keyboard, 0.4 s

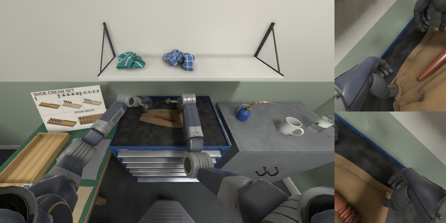R 86 571 570, -3 100 7, 0 -7 100, 41, tips 15 19 124, 21 75 125, 4 75 126, -12 76 122, -28 78 109. L -138 565 576, 8 98 15, -44 17 -88, 43, tips 15 -18 125, 21 -75 125, 4 -76 125, -13 -76 122, -28 -78 109. Base. Head 0 46. Camera 1550, 0 72 70, 100 0 0

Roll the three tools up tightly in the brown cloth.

R> a5 r1 w16 i3 L> d8 f1 w16 i2 q3 x1
